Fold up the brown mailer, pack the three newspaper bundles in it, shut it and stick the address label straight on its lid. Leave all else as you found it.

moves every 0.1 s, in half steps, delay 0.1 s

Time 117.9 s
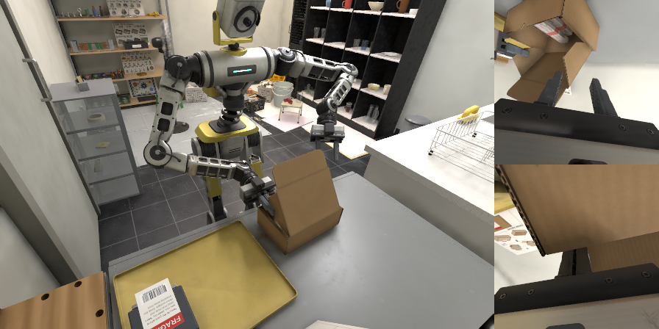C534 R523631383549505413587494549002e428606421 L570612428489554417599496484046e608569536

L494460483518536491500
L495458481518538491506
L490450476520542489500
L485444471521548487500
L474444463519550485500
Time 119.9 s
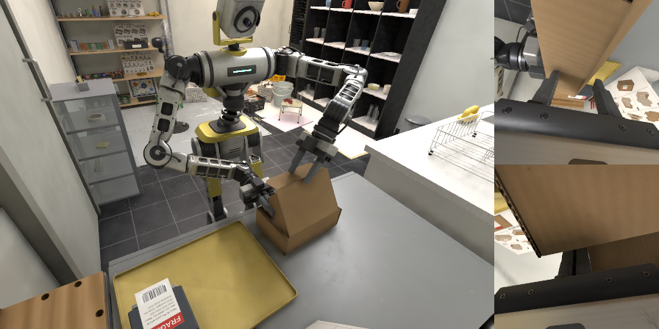C534 R523631383549505413587494549002e428607421 L539610400456583465555495417055e596559483

L513534486
hold
L506516499
L506512499501498498500
hold
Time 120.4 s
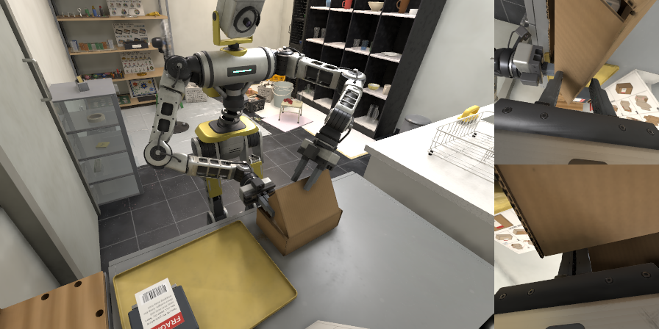C534 R523631383548504412588494548002e428607421 L540615397456582465555494417044e594563482

L504510501
hold
hold
R500500502504500499522
hold
hold
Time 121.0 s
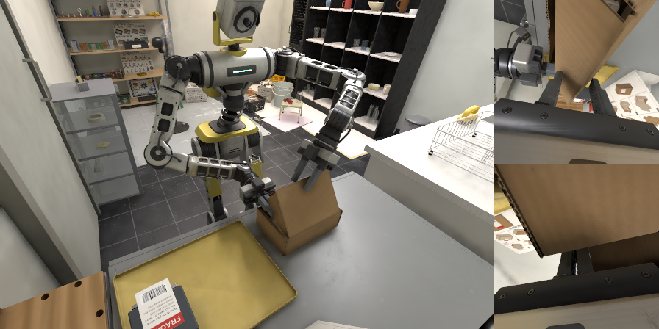C534 R523631383548505412588494548020e428607421 L540615397456583465555494417044e594562482

hold
R493496512
R476486545
R451478551496498509500e451488504 L503512503495500495497e505494505
R422474511491492531503e420452485 L500526508478506485496
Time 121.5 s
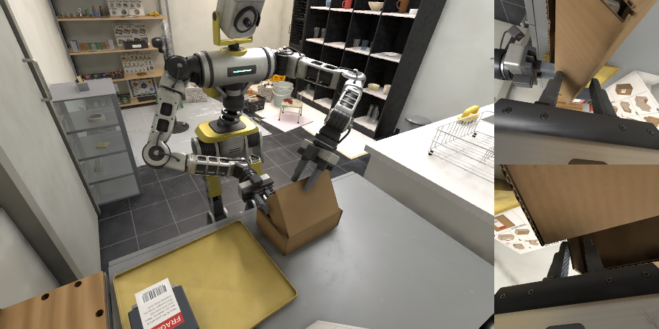C534 R521630386548506413588493548024e425607422 L540616397456583465555494417044e594563482

R406476469487490546500e404426476 L496538515465508476500
R407482455481492548500e409424483 L495544520463504474500
R414490453479492548500 L495540520463500476497e513508521
R417498446475492549500 L494538518464500480500
R413504441470490553500 L494538516466500479500
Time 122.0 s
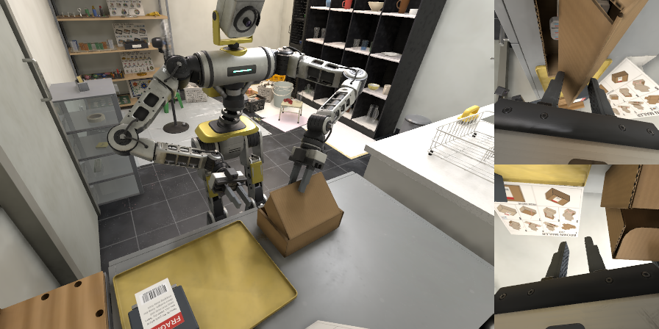C534 R497624383551513415579533552027e403590419 L538623401470577443547460421040e598562487

R413508437466490554500 L495536514469500481500
R413510437466492554500 L497532511474500486508
R414510436466492556500 L495522512500500502500
R414510436466490556500 L493512514529500518511
R413510437466490554500 L493506514543500524500
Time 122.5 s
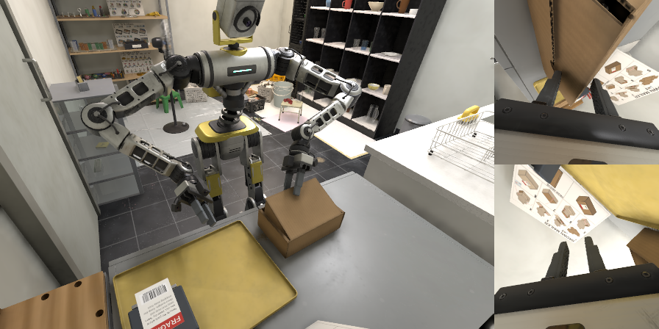C534 R473626366552513416544581539027e388576423 L537631404478566428541440432048e598575492

R413510437465492552500 L493504514545500526510
R416514434470492546500e491482504 L492512516548500527500
R419520431477494539500e501490496 L490520517546500528500e487498481
R426532425485496524500 L489528515534500521500e489524490
R434542425493498512500 L492534510517500512500e490526492
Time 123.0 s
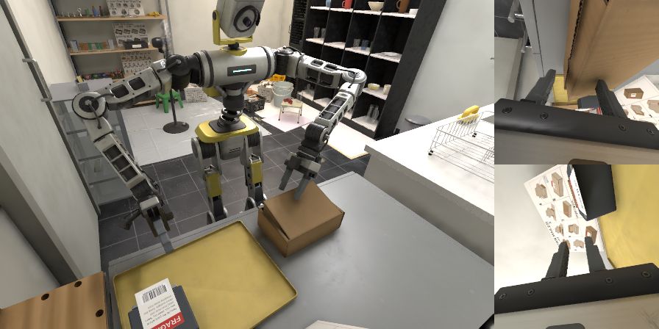C534 R452629349553512416502599515027e384570425 L535633407462581456550478416066e597564485

R459530450 L495528505508500506500
R486510483 L499520502
hold
L502500501502500500479
L522470499507500502500
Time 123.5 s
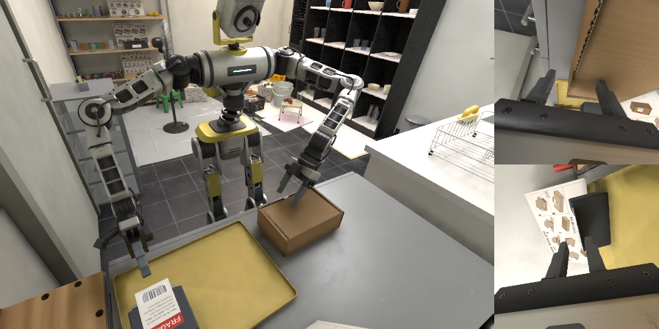C534 R441636336554512417493599510027e388574422 L534639409455583466551492414066e595568484

L549436498512498505471
L579430493508498506500
L599450492505500503477
L612468493e517492529
L612474493e513490521
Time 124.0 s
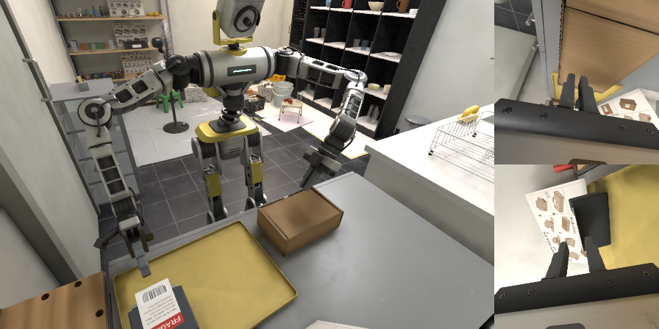C534 R441636337553512416494599510027e388574423 L550627408453583471552500415000e600564490

L573484497
hold
hold
L498500499
hold
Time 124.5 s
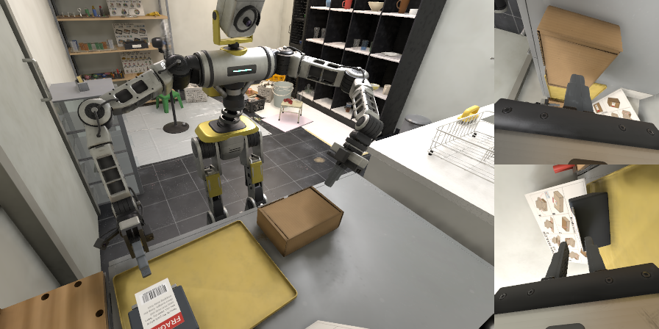C534 R441636337553512416494599510027e388574422 L566623407453583471552500414000e601563493

hold
R516506480500500500497
R529510460
R536510452
R529508458
